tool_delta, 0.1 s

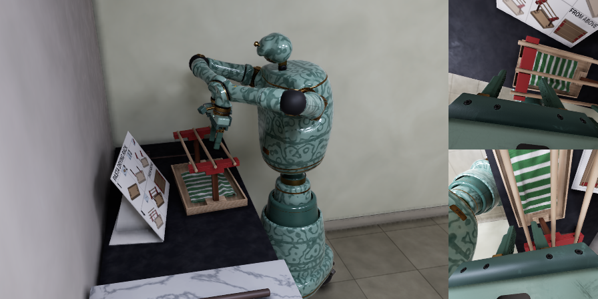R -51 729 1862, -5 98 17, -97 -1 -26, 33. L -62 690 1608, -24 97 -3, -26 -3 97, 68. Base. Camera 1002, -1 41 91, 100 3 0

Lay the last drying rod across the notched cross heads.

R487502464500500500500 L500500500 B500500500
